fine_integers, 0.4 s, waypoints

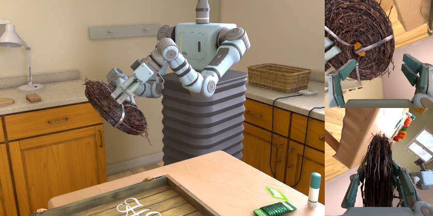R 516 32 193, 43 84 -33, -44 51 74, 57. L 598 128 268, 51 -51 -69, 76 65 8, 112. Camera 1255 1063 567, -65 -71 -29, -73 68 -2
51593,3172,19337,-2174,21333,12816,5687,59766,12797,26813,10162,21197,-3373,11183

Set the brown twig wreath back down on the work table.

51565,3122,19419,-2192,21252,12844,4816,62179,10609,23589,10233,21358,-3329,11184
